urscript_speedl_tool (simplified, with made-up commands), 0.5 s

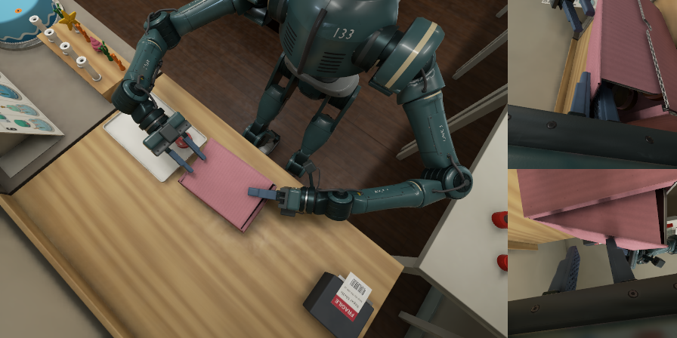R -133 566 201, 64 53 -56, 64 3 77, 35. L 19 582 127, -96 21 19, 25 93 26, 7. Base. Camera 698, 3 95 31, 100 -3 0

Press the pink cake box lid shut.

right: speedl(in_tool([0.000, 0.000, 0.000, 0.00, 0.00, 0.00]), a=5)
right: rq_move(173)
left: speedl(in_tool([-0.002, -0.034, -0.033, 0.00, 0.00, 0.00]), a=5)
left: rq_move(127)
set_base([0.000, 0.000, 0.000])
